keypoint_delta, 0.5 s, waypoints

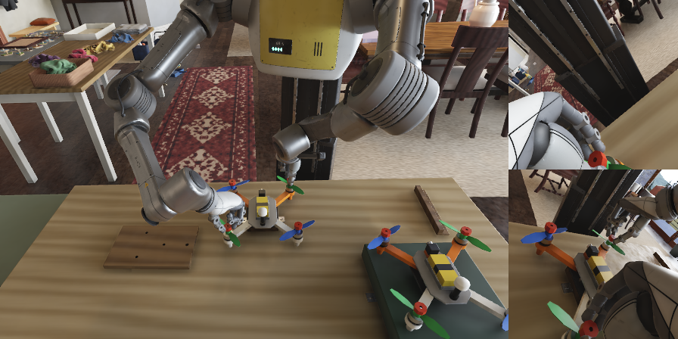R -93 626 592, -1 100 1, 74 0 67, 14, tips 16 36 133, 25 66 135, 6 65 134, -11 44 65. L 101 626 791, -1 100 0, -7 0 -100, 14, tips 16 -36 133, 25 -65 135, 7 -66 134, -11 -43 66. Base. Camera 1532, -2 59 80, 100 3 0

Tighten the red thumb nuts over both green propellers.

R499501503507500528495500470t501517494i499490497m500492497r500502496 L500500500487500523516500477t501482494i498510496m500509497r500498495 B500500500
